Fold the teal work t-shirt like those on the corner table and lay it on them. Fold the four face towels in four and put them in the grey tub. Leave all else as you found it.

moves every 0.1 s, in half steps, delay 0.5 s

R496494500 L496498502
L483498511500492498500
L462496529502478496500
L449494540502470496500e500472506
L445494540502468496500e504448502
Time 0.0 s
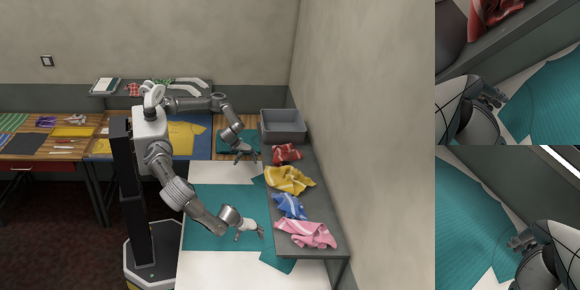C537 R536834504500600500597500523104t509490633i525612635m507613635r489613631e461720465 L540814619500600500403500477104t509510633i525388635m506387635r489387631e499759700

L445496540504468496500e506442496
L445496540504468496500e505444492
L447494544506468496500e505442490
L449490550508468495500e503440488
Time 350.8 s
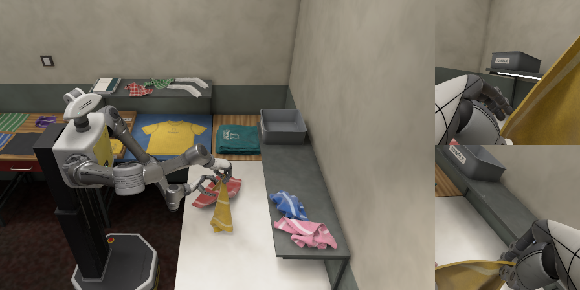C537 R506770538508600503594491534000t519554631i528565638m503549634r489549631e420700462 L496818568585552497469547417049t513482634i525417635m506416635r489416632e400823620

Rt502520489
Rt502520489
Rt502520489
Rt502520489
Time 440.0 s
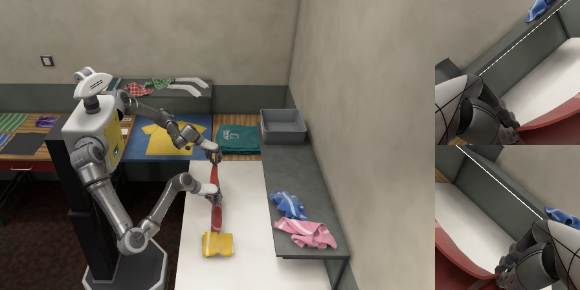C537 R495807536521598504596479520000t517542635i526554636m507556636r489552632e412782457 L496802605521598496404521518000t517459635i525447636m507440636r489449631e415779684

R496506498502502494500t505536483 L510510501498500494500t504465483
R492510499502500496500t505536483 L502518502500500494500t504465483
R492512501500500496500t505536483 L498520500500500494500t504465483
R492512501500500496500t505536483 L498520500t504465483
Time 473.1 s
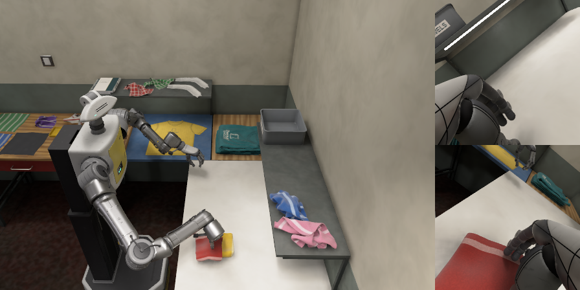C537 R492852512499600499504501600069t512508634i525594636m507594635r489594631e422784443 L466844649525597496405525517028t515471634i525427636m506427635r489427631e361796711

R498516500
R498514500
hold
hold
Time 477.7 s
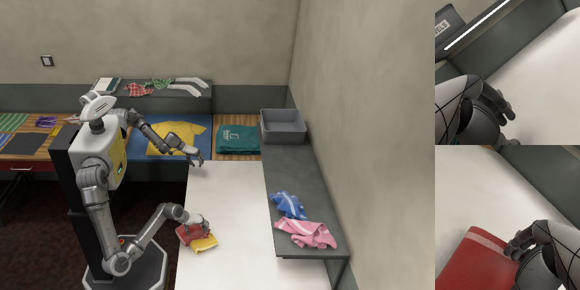C537 R470858533500600501594500533069t512508634i524594635m507594636r488594631e387824460 L466844649525597496405525517028t515471634i525427636m506427635r489427631e361796711

R475504512500524502500t500504499i500497500m500498500r500495500e484518535
R481502509500518500500t500509499i499494500m500497500
R488502505500510500500t500512499i499492500m500496500r500495500
Rt500508500m500495500r500494500
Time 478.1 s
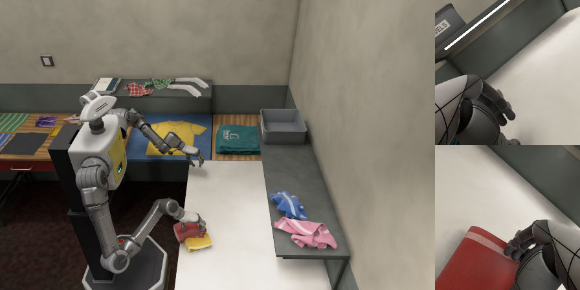C537 R465858536500600500599500516069t512508635i525593635m507594635r489594631e383830468 L466844649525597496405525517028t515471634i525427636m506427635r489427631e361796711

Rt500505500i500495500m500494500r500493500
Rt500502500r500493500
Rt500502500m500496500r500494500
Rm500496500
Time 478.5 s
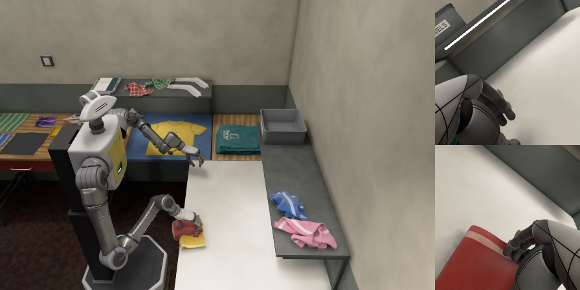C537 R460858539500600501600500501064t512512634i525591635m507593635r489591631e379833474 L466844649525597496405525517028t515471634i525427636m506427635r489427631e361796711

Rt500502500
Rr500497500
Rt500501500
R498500498
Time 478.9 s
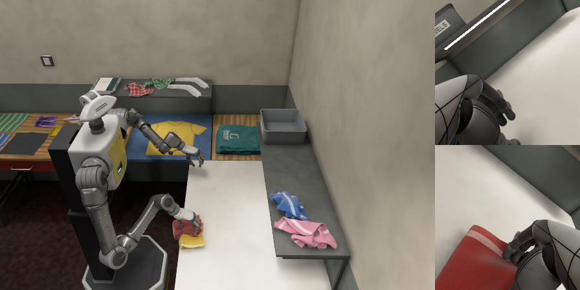C537 R460858539500600501600500499054t513516634i525585636m507589635r489585631e379834475 L466844649525597496405525517028t515471634i525427636m506427635r489427631e361796711

R498484498500498502500t499497500i500504501m500503500r500504501
R496462498500496500500t497486501i500516502m500515501r500518502
R490452499499496490500t496478499i500525499m500524500r500524502
R482452497500496476500t497481498i500518498m500521499r500524499
R470462494502494468500t498488498i500511498r500515497
R459474493502492466500t499495499e435490459
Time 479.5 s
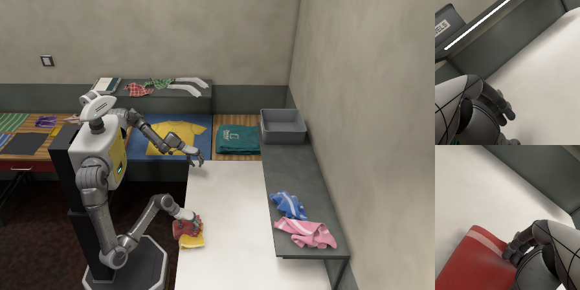C537 R460858539500600501600500499054t513515634i525584636m507586635r489581632e379834475 L466844649525597496405525517028t515471634i525427636m506427635r489427631e361796711

R455488491504494466500
R455500491504498466500
R451506493503500464500
R447512494503500462500
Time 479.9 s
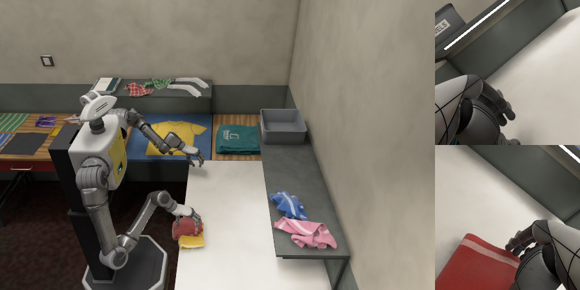C537 R459849539508600500600492502097t509495634i525608636m507609636r489606634e378833474 L467844649525597496405525517028t515471634i525427636m506427635r489427631e361796711

R458530495503500462500e408478480
R470550496503498462500e433480487
R480562497503498464500e457486491
R482566499503498464500e485492493
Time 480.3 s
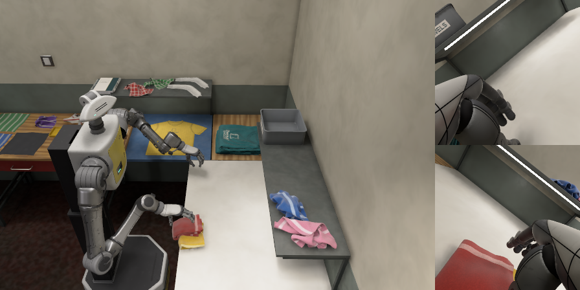C537 R451846538533594502594467506104t509490633i525612635m507613635r489613631e361832467 L466844649525597496405525517028t515471634i525427636m506427635r489427631e361796711

R490562501503498464500
R500554500504498468500
R518542501504498470500
R530532502502498470500
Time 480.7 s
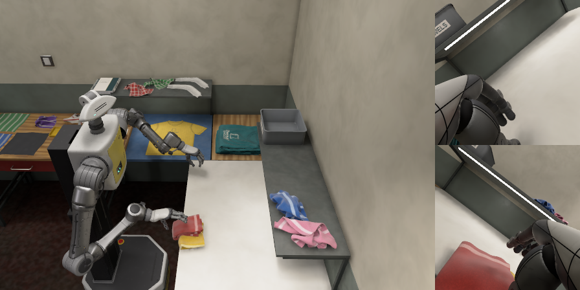C537 R444851537558581503581442505104t509490633i525612635m507613635r489613631e342828464 L466844649525597496405525517028t515471634i525427636m506427635r489427631e361796711

R534520502503498480500
R532508502
R520502501500500500500
hold
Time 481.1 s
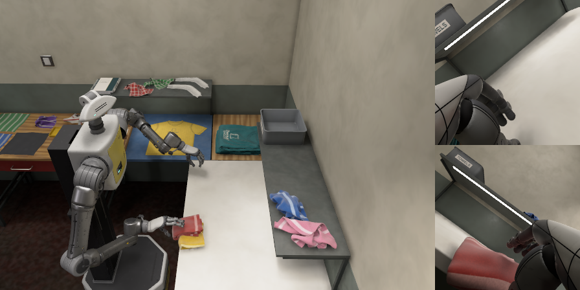C537 R442863537578563504563422504104t509490633i525612635m507613635r489613631e343828463 L466844649525597496405525517028t515471634i525427636m506427635r489427631e361796711

hold
hold
hold
hold
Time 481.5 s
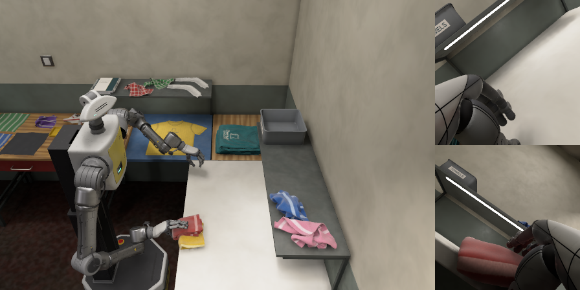C537 R450867538586550506550414503104t509490633i525612635m507613635r489613631e352830465 L467844649525597496405525517028t515471634i525427636m506427635r489427631e361796711

hold
hold
R498500498
hold
hold
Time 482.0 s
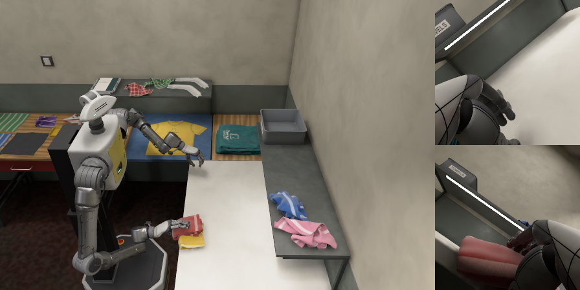C537 R451867538586551506551414503104t509490633i525612635m507613635r489613631e353831466 L466844649525597496405525517028t515471634i525427636m506427635r489427631e361796711

R506508498
R510516495
R508520497
R502520500
R500514500
R500510498r499500500
hold
Rm499499501r499499501
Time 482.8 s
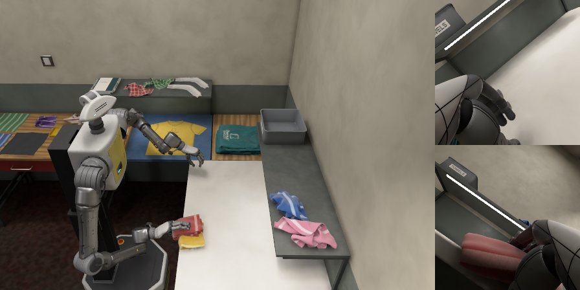C537 R452869537586551506550414503104t509490633i525612635m507613635r489613631e354831466 L466844649525597496405525517028t515471634i525427636m506427635r489427631e361796711

hold
hold
R488502499i501498501
R478502498
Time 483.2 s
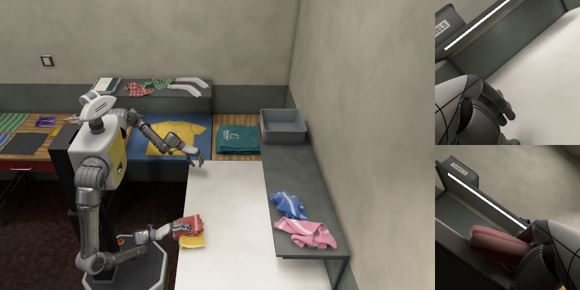C537 R453872538586550506550414504104t509490633i525613635m507613635r489614631e356832467 L466844649525597496405525517028t515471634i525427636m506427635r489427631e361796711

R474500496r500498501
R474500496m500497500
R474502498r500497501
R474502498
R474500496r500497500
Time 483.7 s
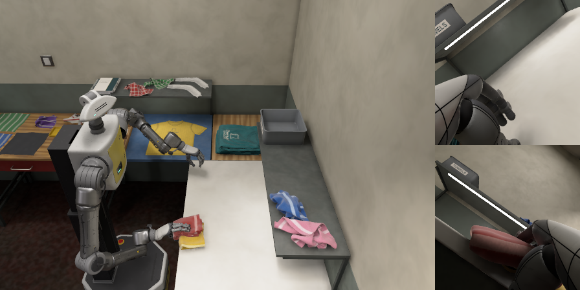C537 R451873538586550506550414503104t509490633i525613635m506614635r489615631e355832467 L466844649525597496405525517028t515471634i525427636m506427635r489427631e361796711

R476500496
R484502497
hold
Ri500501500m501498501
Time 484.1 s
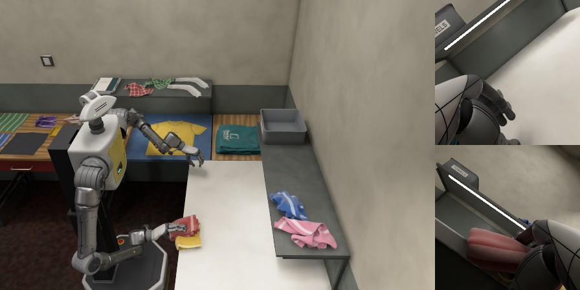C537 R446873537586550506550414503104t509490633i525612635m506613635r489614632e352831466 L466844649525597496405525517028t515471634i525427636m506427635r489427631e361796711

R498500498
Rr499498500
hold
R498500498500500498500t501505501i500495501m500496500r500496500
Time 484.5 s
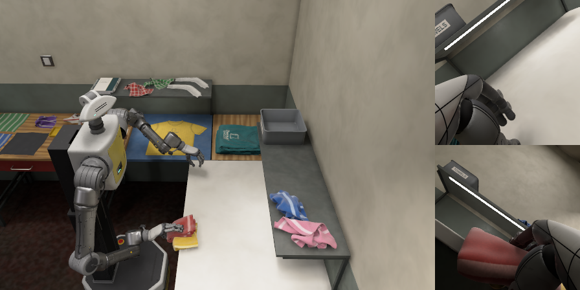C537 R442873537586550506550414504104t509490633i525611635m506613635r489613631e349830466 L466844649525597496405525517028t515471634i525427636m506427635r489427631e361796711

R500500498500500494500t501507501i500493501m500495500r500494500
R500498498501500492500i500494500r500494500
R500498498501500492500t501504500i500495500m500495500r500494500
R500498500502500494500t501503500i500494500m500495500r500493501
R500498500501500492500t501503500i500493501m500495500r500493501
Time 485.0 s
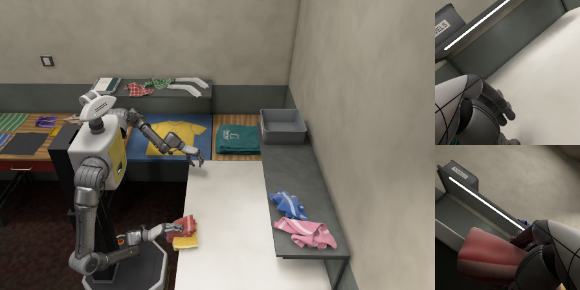C537 R442873537586550506550414503104t509490633i525613635m507613636r489613631e349830466 L466844649525597496405525517028t515471634i525427636m506427635r489427631e361796711

R500500498501500492500t501503500i500493500m500495500r500494501
R502498498499500492500t501504500i500494500m500495500r500495500
R502498500499500492500i500495500m500495500r500495500
R500498500501500492500t501504500i500494500m500495500r500495500
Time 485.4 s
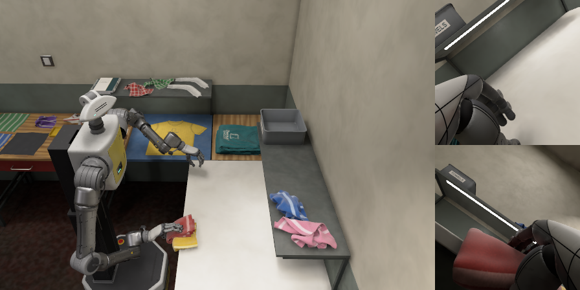C537 R443872537589545506545411503094t510497634i525607635m507608635r489608631e351831466 L466844649525597496405525517028t515471634i525427636m506427635r489427631e361796711

R498496500501500492500t501504500i500493500m500495500r500495500
R500498498501500492500i500494500m500495500r500495500
R500496498t501504500i500494500m500495500r500495500
R500494500t501504500i500494500m500495500r500495500
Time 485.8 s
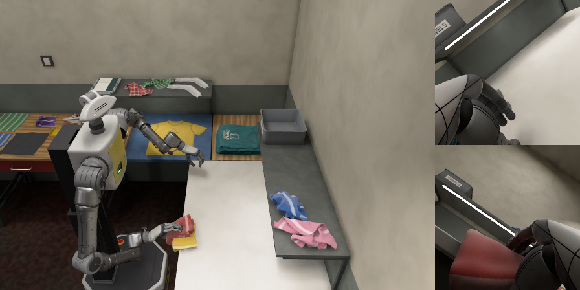C537 R443871537592540506540408503083t511502634i525600635m507602635r489602631e352831467 L466844649525597496405525517028t515471634i525427636m506427635r489427631e361796711

R500494498500500500500t501504500i500494500m500495500r500495500
R502494498t501504500i500494500m500495500r500495500
R502494498t501504500i500494500m500495500r500495500
R500494500t501504500i500494500m500495500r500495500
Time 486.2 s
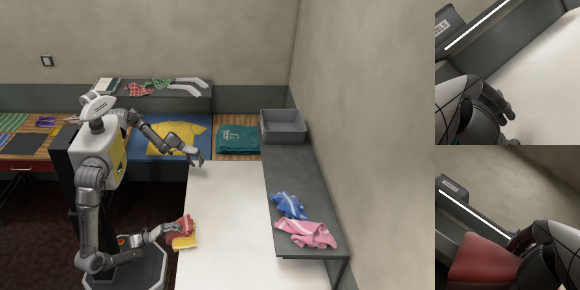C537 R444870537594534506534406502073t511506634i525595635m507597635r489598631e354832468 L466844649525597496405525517028t515471634i525427636m506427635r489427631e361796711

R500494500t501504500m500495500r500495500
R500494498t501504500i500495500m500495500r500495500
R500494498t501504500i500495500m500495500r500495500
R500494498t501504500i500495500m499495500r500495500
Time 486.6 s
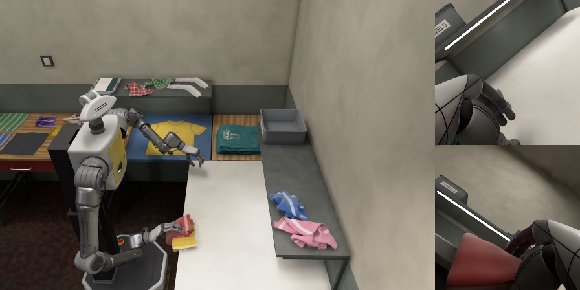C537 R444869537594533506533406502064t512511634i525589635m507592635r489593631e354832468 L466844649525597496405525517028t515471634i525427636m506427635r489427631e361796711

R502494500t501504500i500495500m499495500r500495500
R502492500t501504500i499495500m500495500r500495500
R500492498t501504500i499495500m500495500r500495500
R500494498t501504500i500495500m500494500r500495500
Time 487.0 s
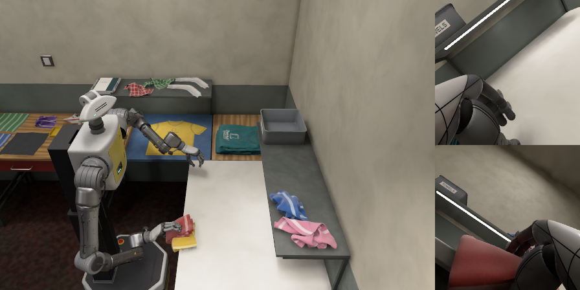C537 R445868537594533506533406502055t513515634i525585635m507587635r489588631e354832468 L466844649525597496405525517028t515471634i525427636m506427635r489427631e361796711

R500494498t501504500i500494500m500494500r500495500
R502494498t501505500i500494500m500494499r500495500
R502494500i500493499m500493499r500494500
R500492500t501505500i500493499m500493499r500494500
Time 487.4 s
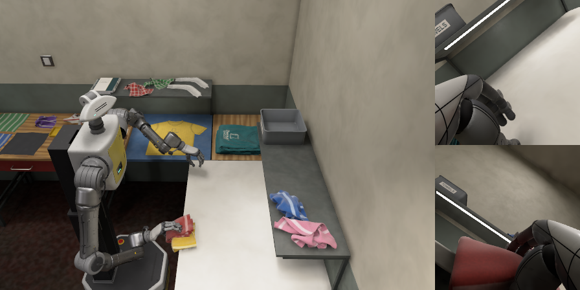C537 R445867537594533506533406503047t513518634i525581636m506582636r489583631e355831467 L466844649525597496405525517028t515471634i525427636m506427635r489427631e361796711

R500492498t500502500i500493500r500494499
R500494498t500501500m500494500r500493499
R502494498i499493500m500494500
Ri499491499m500493499r500494500
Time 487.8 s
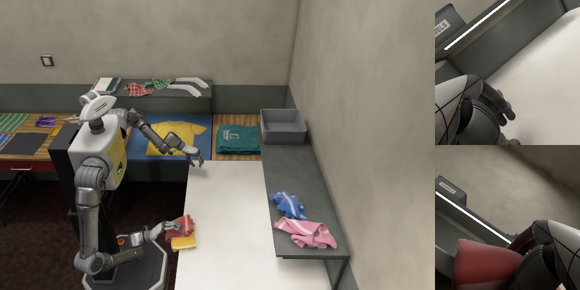C537 R446866537594533506533406503041t513519634i525576636m507577636r489579632e354831466 L466844649525597496405525517028t515471634i525427636m506427635r489427631e361796711

Ri500491499m500492499r500495500
Ri500491499m500493499r500494500
Ri499491499m500492499r499493499
Ri499496499m499492499r499493499
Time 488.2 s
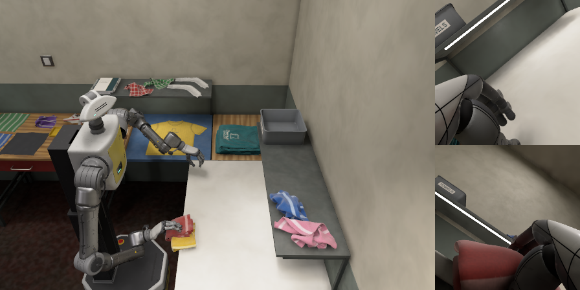C537 R446864537594533506533406502037t513519634i525571636m507572636r489573632e354831466 L466844649525597496405525517028t515471634i525427636m506427635r489427631e361796711

Rm499491498r500493499
Rt501511499i499492498m499495498r500492499
Rt502524496i498484495m500492496r500489499
Rt504536491i496478491m500489494r500493497
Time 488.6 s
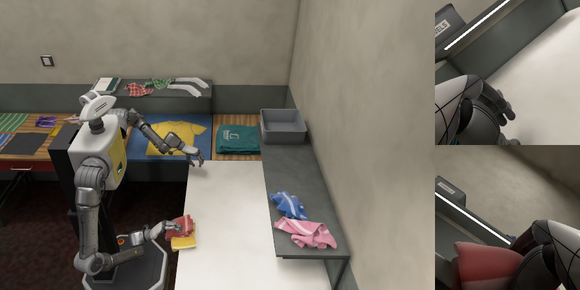C537 R446864537594533506533406502033t513516634i526565637m507567637r489568632e355831466 L466844649525597496405525517028t515471634i525427636m506427635r489427631e361796711

Rt504538489i495477490m499487493r501491496
Rt504536489i495477490m499487494r501491496
Rt504535489r500492497
Rt504536489i492479491m499486494
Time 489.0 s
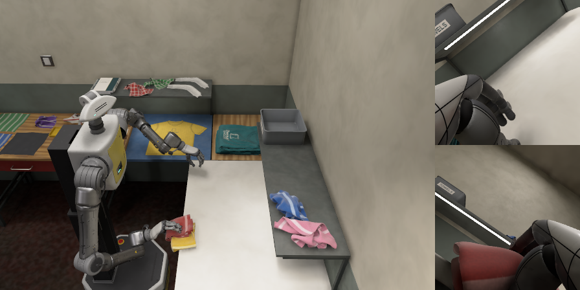C537 R446863537594533506533406502031t513516634i525563637m506563637r489564633e355831466 L466844649525597496405525517028t515471634i525427636m506427635r489427631e361796711

R498502500t504536489i491479491
Rt504537489i491477491m499485494
Rt504538488i492476490m500484494
Rt504539488i492475489
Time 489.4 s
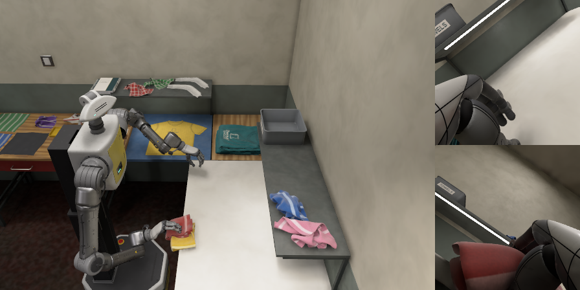C537 R446863537594533506533406503021t514522634i529558636m506562636r489562633e355831466 L466844649525597496405525517028t515471634i525427636m506427635r489427631e361796711

Rt505540487m499484493
Rt505541487
R504488500500500504500t505541487
R512466499500500506500t505541487
R522454500501500508500t505541487
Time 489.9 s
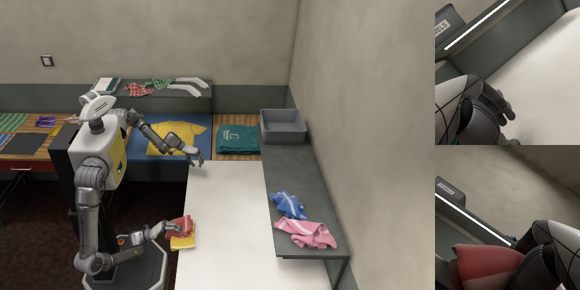C537 R446863537594533506533405503021t514522634i527557637m507560637r488562633e355831466 L466844649525597496405525517028t515471634i525427636m506427635r489427631e361796711

R530454504501500510500t505541487
R534454506501500508500t505541487m499485493
R534456506499500508500t505542487
R536458505499500508500t505542487
